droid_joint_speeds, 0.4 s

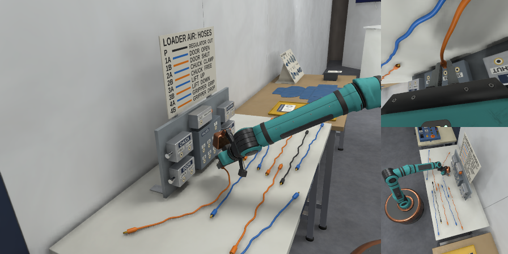R joints -33 6 109 -50 43 79, 734 297 57, 68 -18 -71, 26 97 -1, 13. Camera 63 1135 650, 66 -66 -36, -73 -68 -8

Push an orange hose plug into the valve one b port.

[0.18, -0.06, 0.06, 0.54, -0.55, -1.08, 1.00]
